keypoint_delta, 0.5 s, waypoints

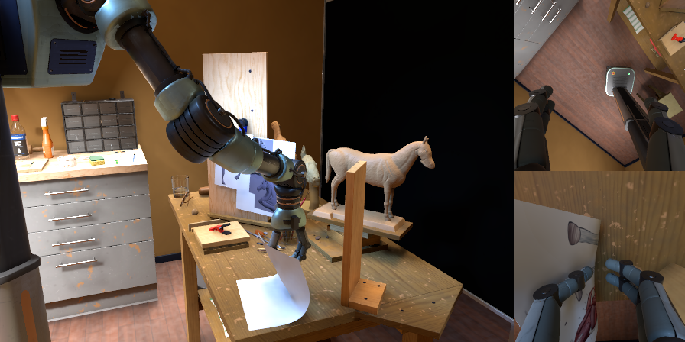R 76 484 941, 1 100 1, 94 -2 34, 18, tips 0 -18 145, 12 17 146, -12 17 147. L -686 -24 1292, 0 100 0, 90 0 -43, 126, tips 0 75 145, 12 -74 147, -12 -74 147. Camera 1353, 0 25 97, 100 1 0

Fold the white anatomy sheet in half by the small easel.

R489498541499501500508500503t500500500i500500500m500500500 L500501502
